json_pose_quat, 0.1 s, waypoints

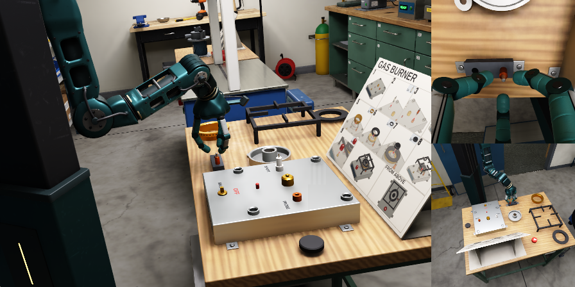R 347 -191 71, 0 0 -100, -100 1 0, 31, tips 0 -24 153, 20 12 152, -21 12 153. Base. Camera -639 -680 523, 83 41 -37, 40 -91 -11
{"arm": {"position": [0.347, -0.191, 0.071], "rotation": [0.002, 0.703, -0.711, 0.001], "gripper": 0.031, "thumb": [0.000, -0.024, 0.153], "index": [0.020, 0.012, 0.152], "middle": [-0.021, 0.012, 0.153]}, "base": [0.000, 0.000, 0.000]}

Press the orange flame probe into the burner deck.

{"arm": {"position": [0.347, -0.191, 0.061], "rotation": [0.003, 0.704, -0.710, 0.012], "gripper": 0.030, "thumb": [0.000, -0.023, 0.152]}, "base": [0.001, 0.000, -0.001]}
